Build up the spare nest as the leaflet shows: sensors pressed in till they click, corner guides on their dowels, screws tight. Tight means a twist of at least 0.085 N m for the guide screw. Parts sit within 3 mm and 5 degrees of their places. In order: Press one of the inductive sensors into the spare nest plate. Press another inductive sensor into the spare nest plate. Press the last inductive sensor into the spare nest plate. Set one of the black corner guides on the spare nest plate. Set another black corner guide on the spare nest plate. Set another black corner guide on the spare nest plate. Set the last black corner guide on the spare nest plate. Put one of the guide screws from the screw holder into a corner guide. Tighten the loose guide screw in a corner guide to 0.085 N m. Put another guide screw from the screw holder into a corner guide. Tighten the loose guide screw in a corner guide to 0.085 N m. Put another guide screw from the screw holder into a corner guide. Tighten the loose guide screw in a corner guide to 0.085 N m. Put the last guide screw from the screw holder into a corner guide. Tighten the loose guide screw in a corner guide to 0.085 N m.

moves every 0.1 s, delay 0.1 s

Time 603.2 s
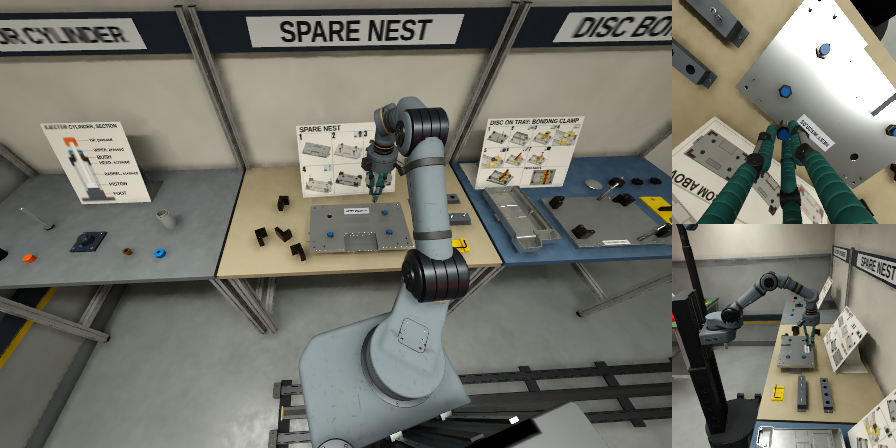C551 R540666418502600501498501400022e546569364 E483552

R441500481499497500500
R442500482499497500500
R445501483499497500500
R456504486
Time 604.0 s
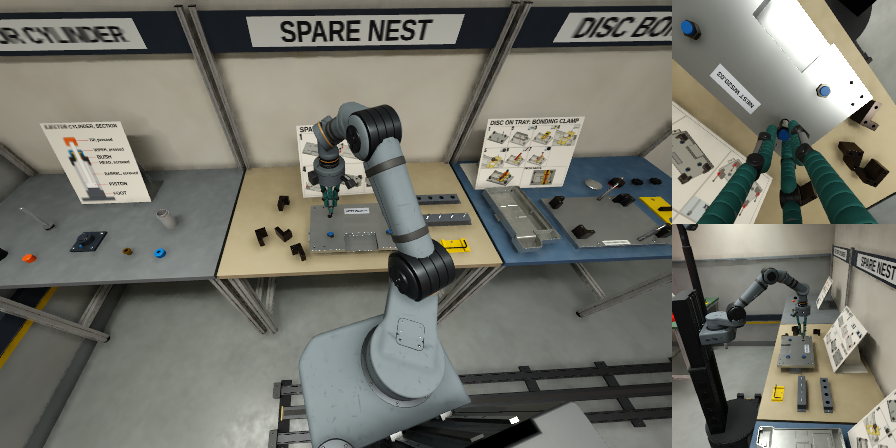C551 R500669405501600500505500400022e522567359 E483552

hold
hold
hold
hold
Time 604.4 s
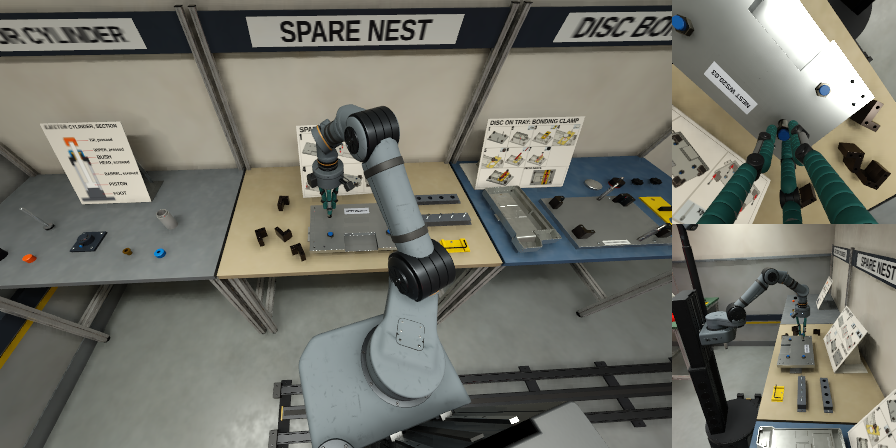C551 R499670405501600500505500400022e521567359 E483552

R499501501
R499502503
R499503503
R500504502501500501500
R500505501
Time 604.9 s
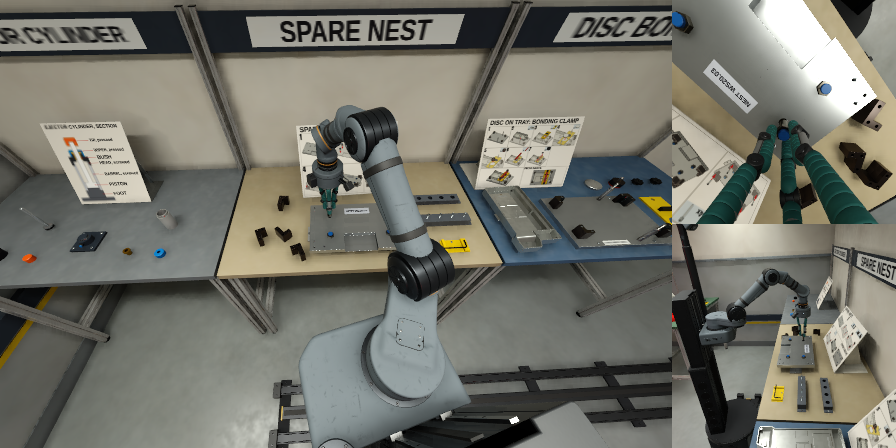C551 R499671406501600500505500400022e521568360 E483552

R500505500
R500505499
R500506500
R500506500
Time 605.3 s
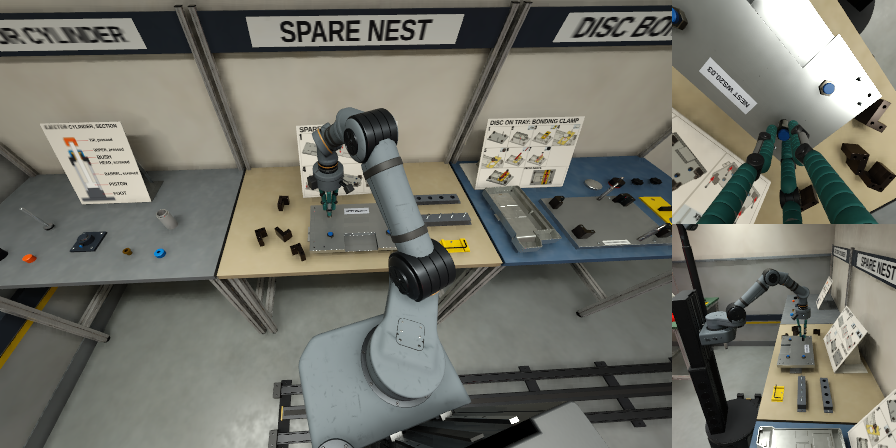C551 R499673406500600501505501400022e521569361 E483552

R500506500
R500505499
R500505500
R500505500
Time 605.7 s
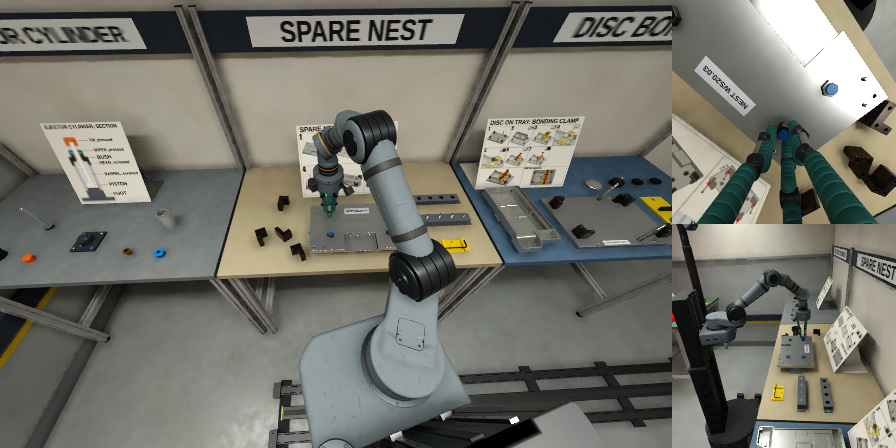C551 R499676406500600501505501400022e521570361 E483552

R500506500
R500506500
R500505500
R500505500
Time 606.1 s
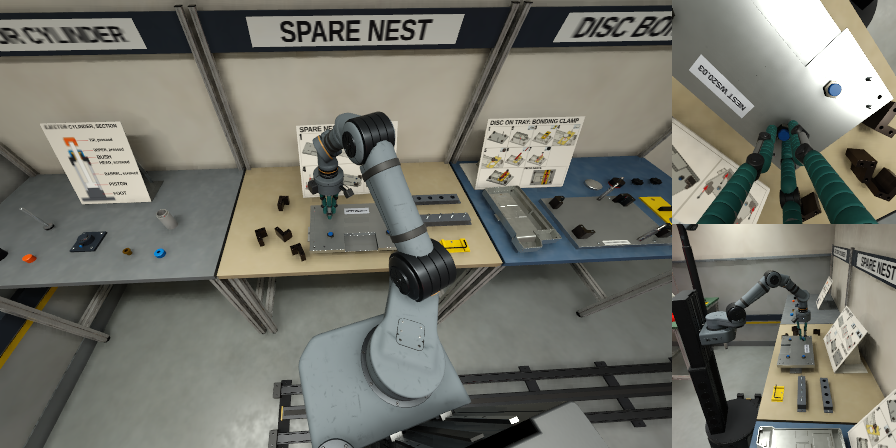C551 R499679406500600501505501400022e520572362 E483552

R500505500
R500505500
R500505500
hold
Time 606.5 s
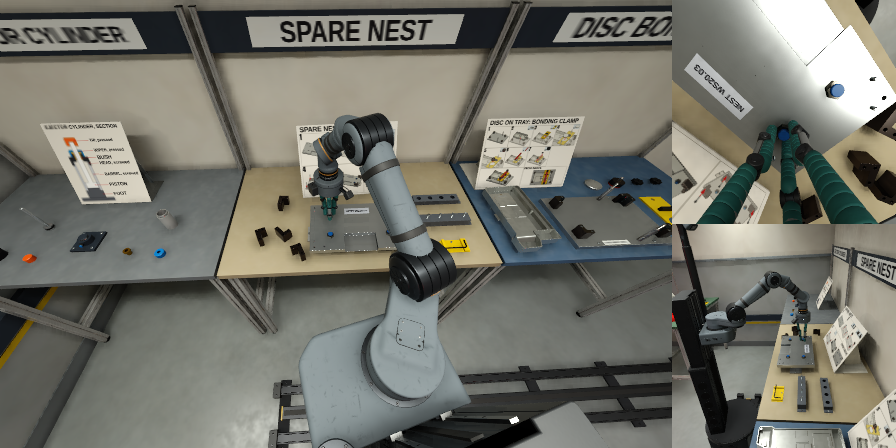C551 R499680406500600501505501400022e520572363 E483552

R500500500
hold
hold
hold
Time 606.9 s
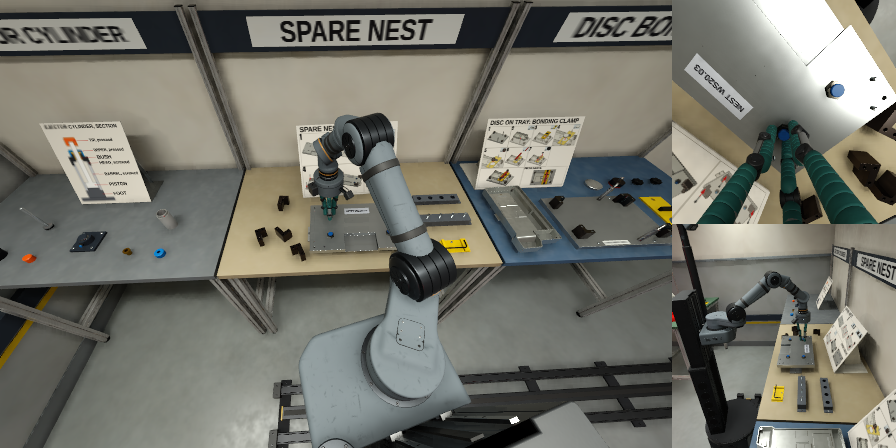C551 R499680406500600501505501400022e520572362 E483552

hold
hold
R500501500499500500523
hold
hold
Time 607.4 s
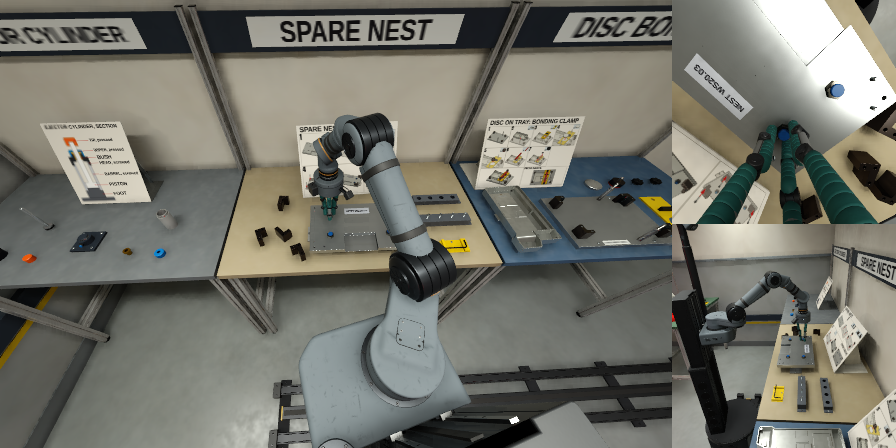C551 R499680406500600501505501400024e520572363 E483552

hold
hold
hold
hold
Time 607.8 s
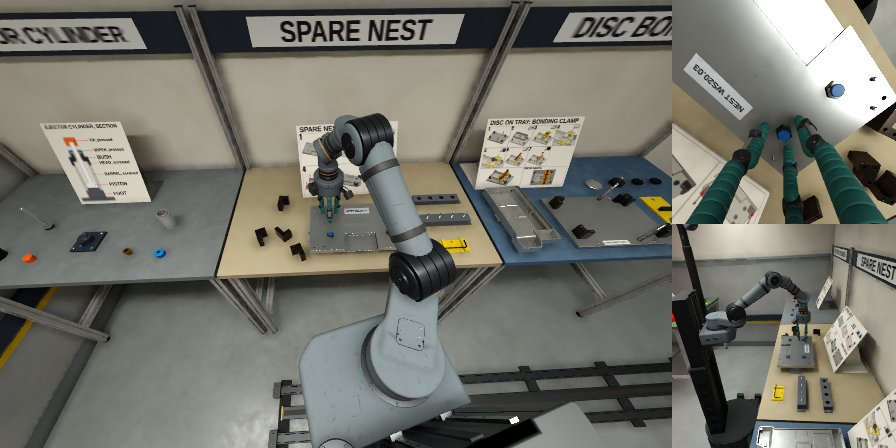C551 R499680406500600501505501400046e520573363 E483552

hold
R500495500
R500489500
R500482500
R500478499
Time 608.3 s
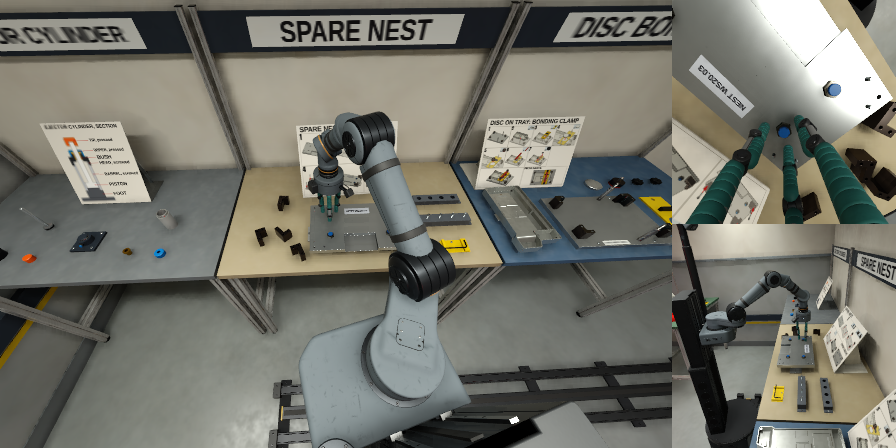C551 R499677406500600501505501400046e520571362 E483552

R500482500
R500489500
hold
R500499500
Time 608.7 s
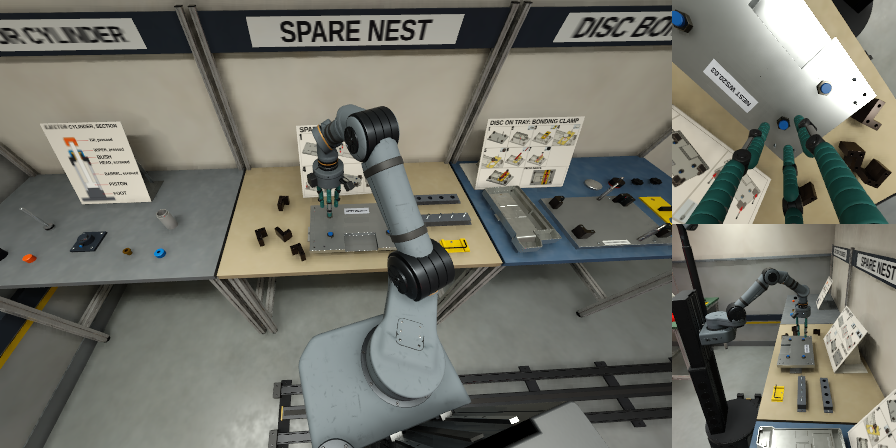C551 R499670406500600501505501400046e521568360 E483552

R500500500
hold
B500501499
B502509496
B506523489
B509537481
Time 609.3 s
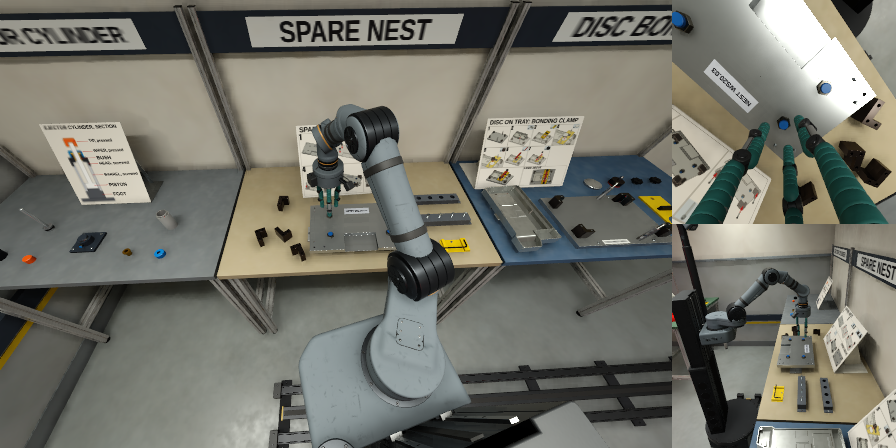C551 R498670406500600500505500400045e520568360 E483552

B511548475
B511552473
B510550475
B507542479
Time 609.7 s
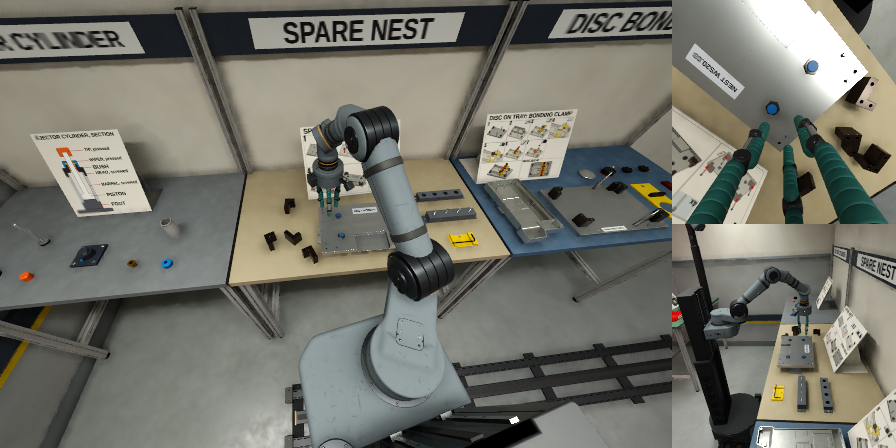C551 R499670406500600500505500400046e522567360 E483552

B504528485
B502512493
hold
hold
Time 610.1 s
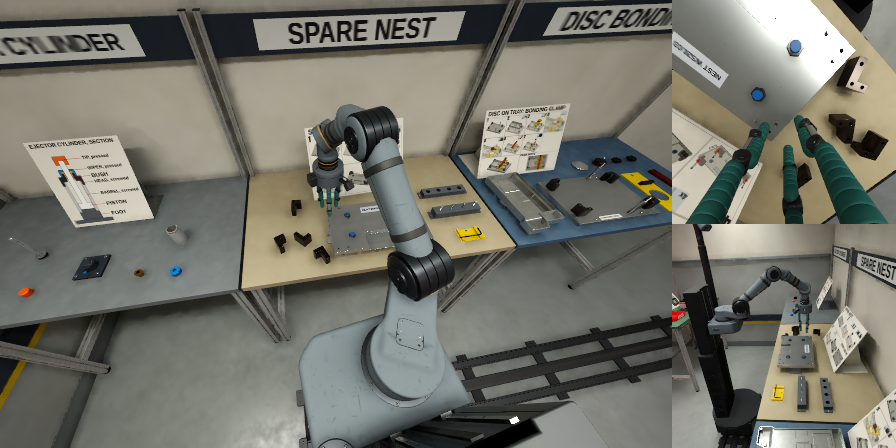C551 R499670406501600501505501400045e522567360 E483552

hold
hold
hold
hold
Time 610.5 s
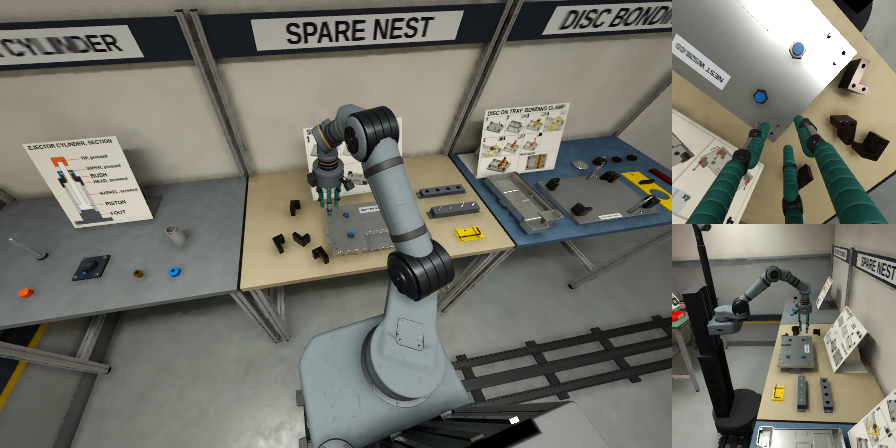C551 R499670406500600500505500400046e521567360 E483552

hold
R498494493500502500489
R496489484500504500500
R494490469500506500500
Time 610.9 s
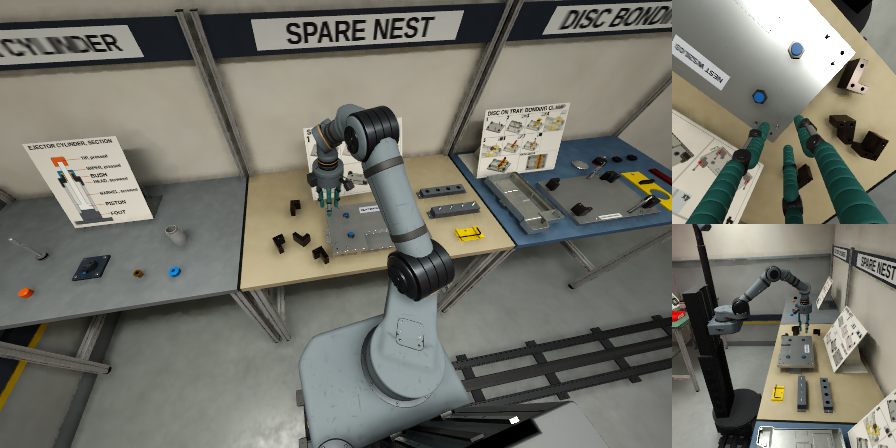C551 R498670405500600500504500400045e521567359 E483552

R491496456500509500500
R488505446500512500500
R487513443499513500500
R490523450499511500500
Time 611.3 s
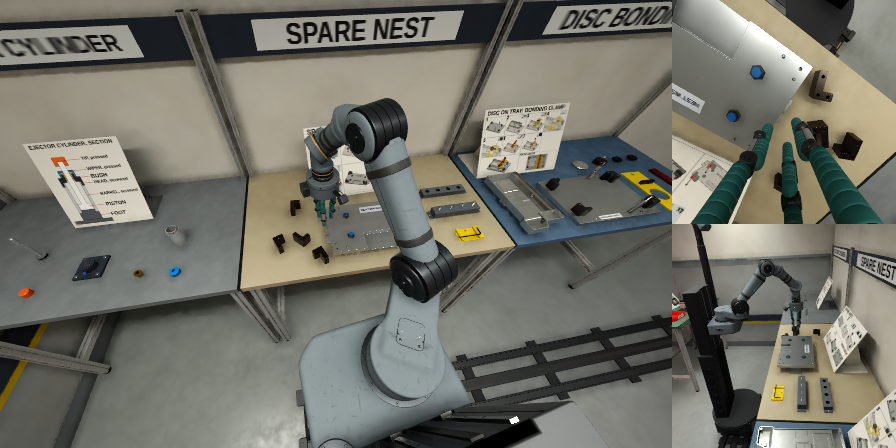C551 R494668387500600502491502400035e521559348 E483552

R493529462499509500500
R496524478499506500500
R498516490
R499508496
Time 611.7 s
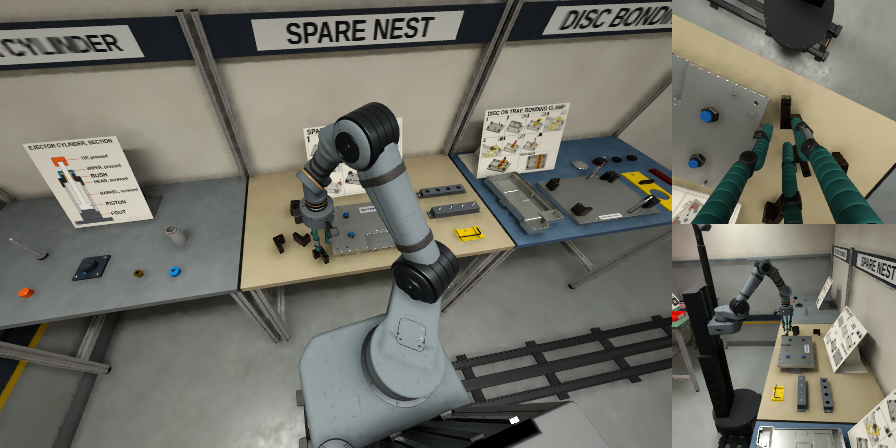C551 R491678370500600501477501403035e516559343 E483552

R500502499
hold
hold
hold
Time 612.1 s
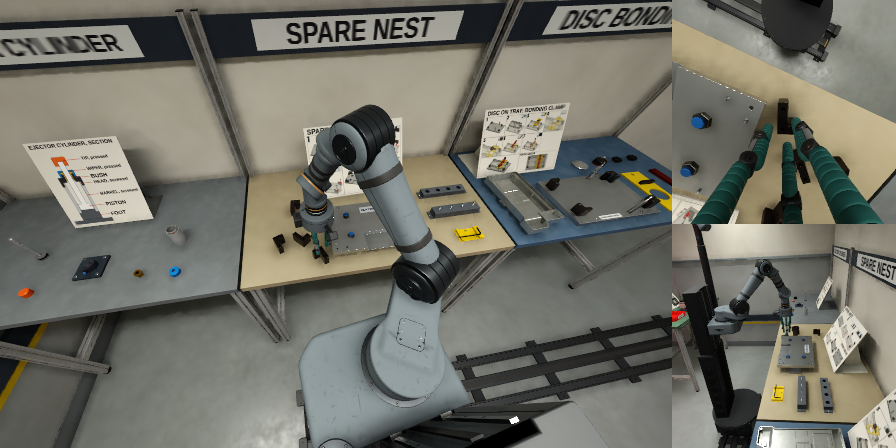C551 R490680369500600501477501403035e515560343 E483552

R500503500
R500507500
R500511500
R501513501
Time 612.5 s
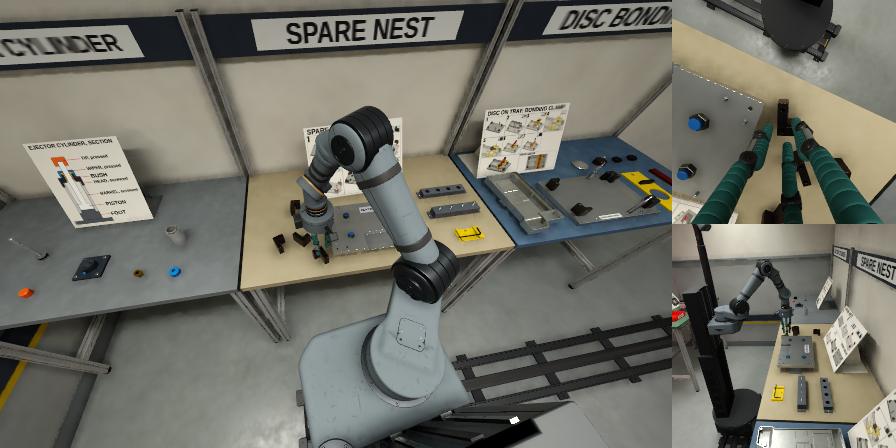C551 R490682369500600501477501403035e514561344 E483552

R501512500
R500508500
R500504500
hold
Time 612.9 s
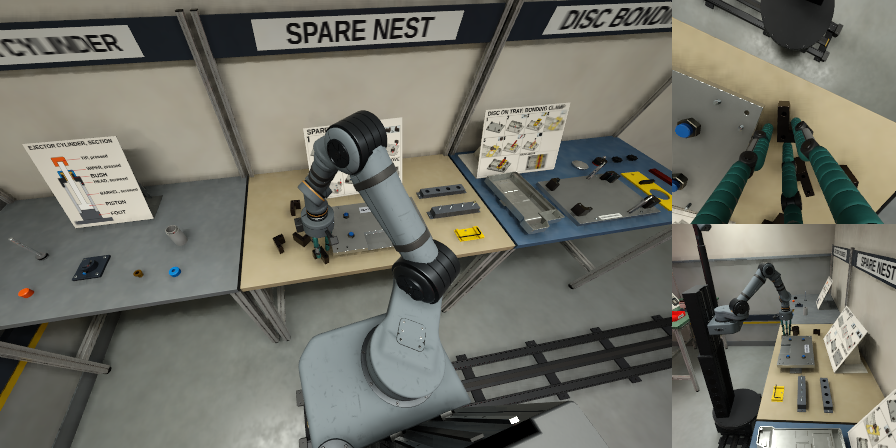C551 R491687369500600501477501403034e513563346 E483552

hold
R500500500500500500466
hold
hold
hold
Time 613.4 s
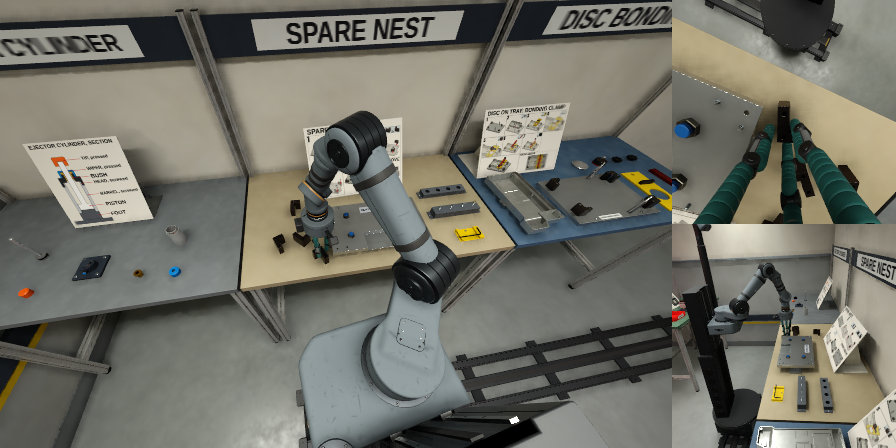C551 R491687370500600501477501403029e513564346 E483552

hold
R500500500
hold
hold
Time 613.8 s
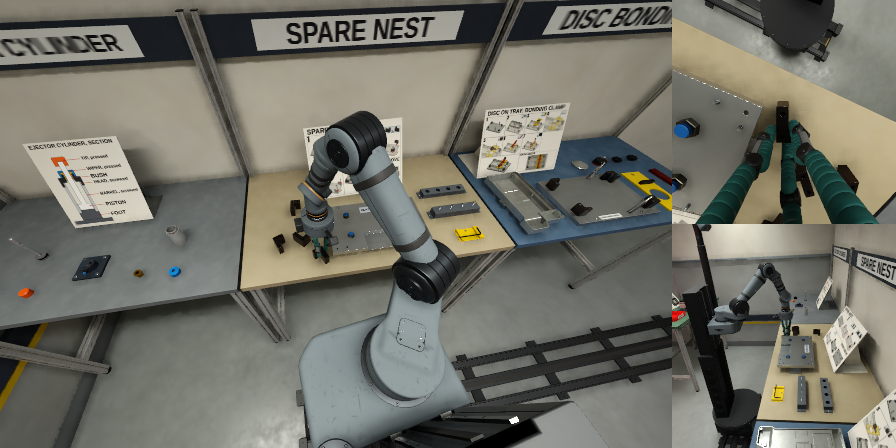C551 R491687370500600501477501403024e512564346 E483552

R500492500
R500482500
R500466500
R501452499500501500500
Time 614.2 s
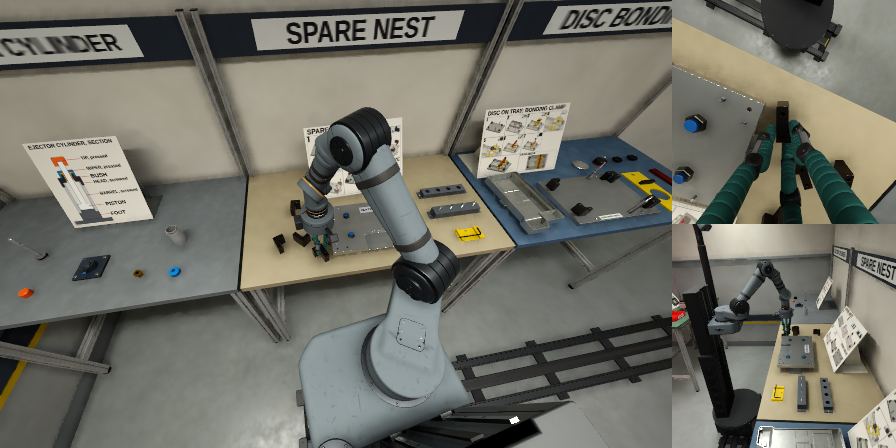C551 R491682369500600501477501403024e514561345 E483552

R504448497500503500500
R510453494500505500500
R525467489499512500500
R541481484499521500500
